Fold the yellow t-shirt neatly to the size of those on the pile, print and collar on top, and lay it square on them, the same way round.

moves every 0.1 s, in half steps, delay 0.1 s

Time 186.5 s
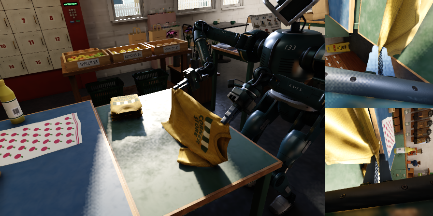C528 R508611501414531459472405486005e552552586 L551612418435569469562572530005e646591393

R528534513 L528536513501500494500
R528534513502500498500e494530509 L530536513503500494500
R530536515e494542511 L530536513503500496500
R528536515e494538511 L528536515503500496500
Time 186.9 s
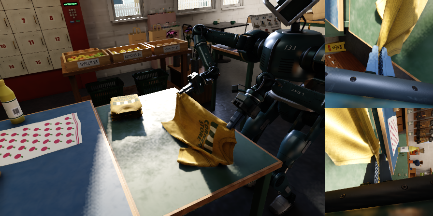C528 R515619504415533459471405486005e551557587 L558620421437572470565569531005e650594392

R528536513500500498500e495530503 L528534515503500494500
R528536515e496524499 L530536513
R528534515e497532504 L530534513501500496500
R530534515500500498500e499540508 L530536513501500494500
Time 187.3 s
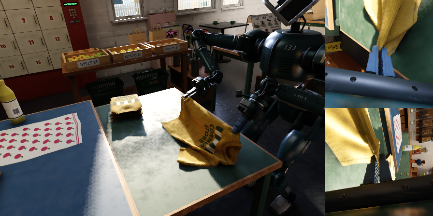C528 R521627507415533459470406486005e550564588 L564627424439574471567567532005e654596392

R528536515e498536510 L530536515503500494500
R528534513502500498500e498530500 L530534515503500494500
R530536513e499540504 L530536513
R530534513e502544511 L530534513503500496500e512508500
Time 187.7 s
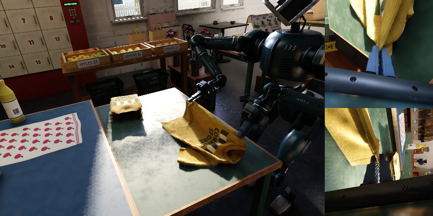C528 R528635510415535459469406485005e550572589 L571635427442577472569564533005e657599392

R530534515500500498500e503538507 L530534515503500494500e516512501
R528534515 L530534515503500494500e516512503
R528536515 L532536514
R528536515500500498500e506538501 L530536513501500496500
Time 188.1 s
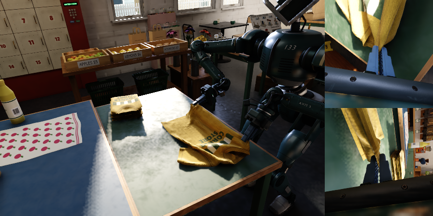C528 R534642513416536459468407484005e550580590 L577643430445579474571561534005e661602392

R528532513e508542510 L528532513501500494500
R526528513502500498500e509536508 L526528513503500494500
R520524512e504522501 L523524510503500496500
R517520509e502516500 L517520509
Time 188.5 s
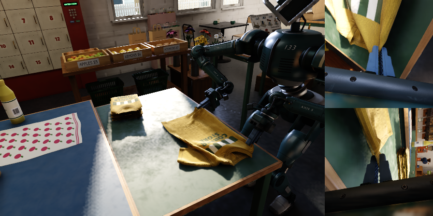C528 R540649516416537460467407484005e551588591 L584649433447581475573558535005e664604392

R513516506e504518501 L513516506500500498500
R509512506e505516505 L511512504500500498500
R506506503e506512503
hold
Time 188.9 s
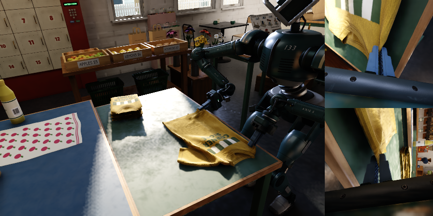C528 R543652517416537460467407484005e552592592 L586652435448582475574558535005e665605392

R500500500500500498500 L500500500
hold
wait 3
L500500502
L502500502
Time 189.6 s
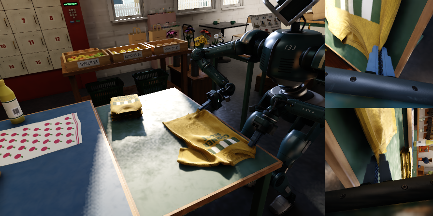C528 R543652517417538460466407484005e552592592 L586653435448582475574557535005e666605393

R502502502
hold
R500500500
hold
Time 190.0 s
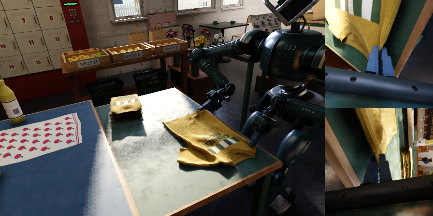C528 R543652518417538460466407484005e553592592 L587653435448582475574557535005e665605393

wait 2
R504500503 L504500501
R508500503 L508500503500500498500
R511500506 L511498506
R513500506500500498500 L515498507501500496500
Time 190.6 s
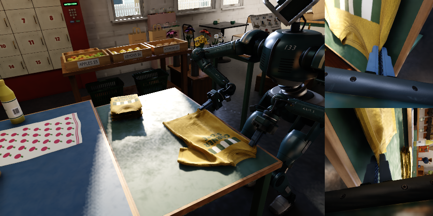C528 R544652518417538460466407484005e553592592 L588653435449582475574557535005e666605393

R513500508 L517500507
R515500509502500498500 L517500509502500498500
R515500507 L517500509503500496500
R515500507e507512509 L517498507
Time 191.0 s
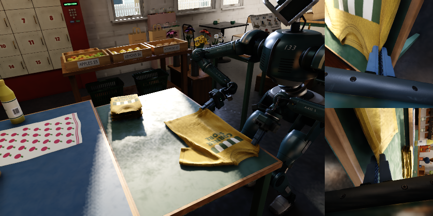C528 R548652520417539460465408483005e553593593 L591652437450583476575555536005e667605392

R515502507500500498500e509514518 L517498507500500498500
R513502508e510512514 L517500507500500498500
R511500506500500498500e507508507 L513500506
R508498503 L509500506500500498500
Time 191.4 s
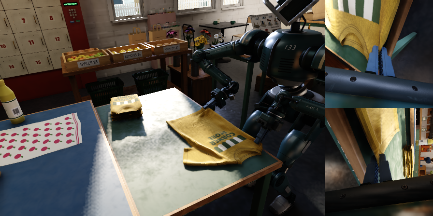C528 R551653521418540460464408483005e555596596 L595652439451584477576554536005e668605392

R504500503
hold
hold
hold
R500500500
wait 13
R500498500502500500510
R500496500502500500514
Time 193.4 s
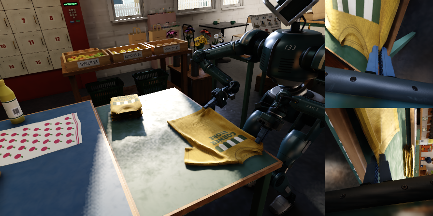C528 R552652521418540460464409483005e555596596 L596652439452585477577553536005e668605392

R500496500
R500496500500500500523
R500496500
R500496502
